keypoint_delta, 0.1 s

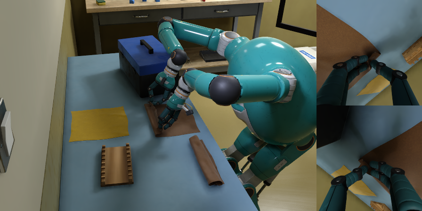R -23 750 1313, -47 87 -10, 81 39 -44, 4, tips 0 -12 144, 12 9 145, -12 10 145. L 15 752 1118, -48 87 -10, -57 -39 -72, 6, tips 0 12 145, 12 -11 146, -12 -11 146. Base. Camera 788, 0 51 86, 100 0 0

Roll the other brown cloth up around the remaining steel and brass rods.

R500500500487494507517507492t500492501i500509502m500509501 L499499500494495487515509514t500508501i500492501m500492501 B500500500
